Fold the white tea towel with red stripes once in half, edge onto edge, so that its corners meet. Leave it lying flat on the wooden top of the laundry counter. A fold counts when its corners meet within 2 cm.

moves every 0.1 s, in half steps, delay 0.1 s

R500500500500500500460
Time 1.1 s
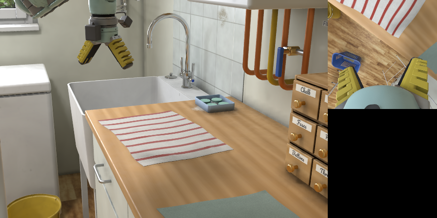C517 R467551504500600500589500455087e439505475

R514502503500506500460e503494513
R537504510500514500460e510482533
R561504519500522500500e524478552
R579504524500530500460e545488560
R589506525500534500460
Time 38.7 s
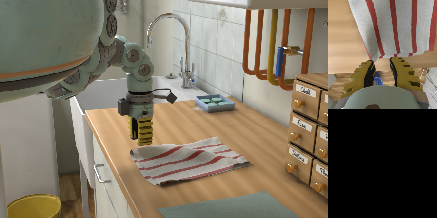C517 R487599502499600496541497409034e450549488

hold
hold
hold
R500510518504494499506e502510498
R501522535507488497500e506520499
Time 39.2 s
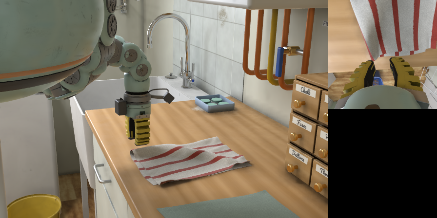C517 R486600503500600497543498410034e449550488

R500532531504490499500e508520502
R500534520504492501500e508516502
R500532512e507520495
R501528504e508524489
R500522500e504520489
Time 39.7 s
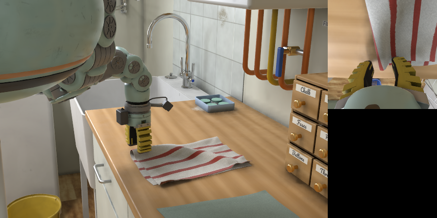C517 R486607509500600500548500412042e451554488

R498516500e501510494
hold
hold
R502500500500500500460
R500500500500500500460
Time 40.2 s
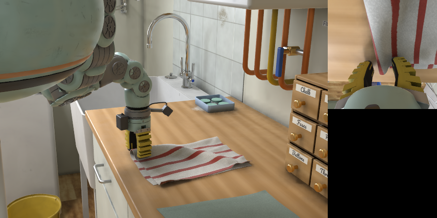C517 R486610509500600500548500412042e451557486

R500500500500500500460
hold
R502500500500500500465
hold
hold
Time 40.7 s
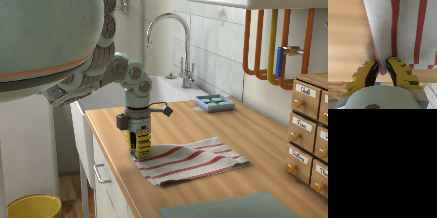C517 R486610509500600500548500412015e452557487

hold
hold
hold
hold
R498500502
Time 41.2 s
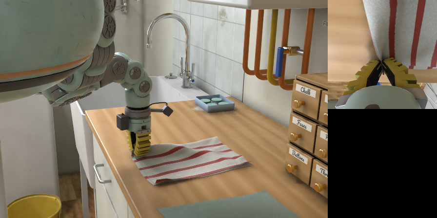C517 R486610509500600500548500412001e452557487

R495500505
R494500509
R494500509
hold
R498500502
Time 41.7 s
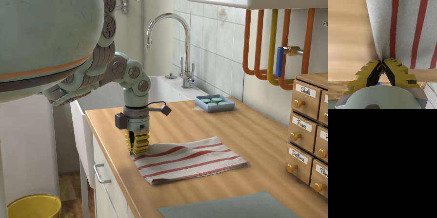C517 R485610510500600500548500412001e451556487

hold
hold
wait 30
R497502504
R494504507500500500514
hold
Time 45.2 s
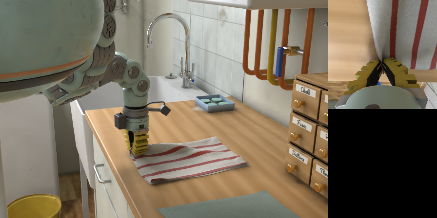C517 R484611511500600500548500412001e451556487

hold
hold
hold
hold
R500500502
R496496507
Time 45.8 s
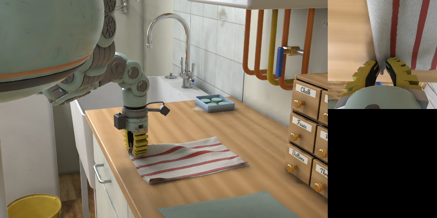C517 R484611511500600500548500412016e451556487

R493490515
R488494520
R487502522
R490508518
R493512513
